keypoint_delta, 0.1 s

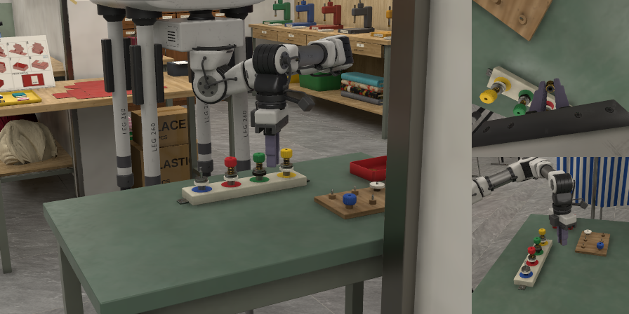R 72 398 1399, 1 100 -1, -31 -1 -95, 15. Base. Camera 500, -1 27 96, 100 3 0

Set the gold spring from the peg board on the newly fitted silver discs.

R445500514498499494501499506 B500500500
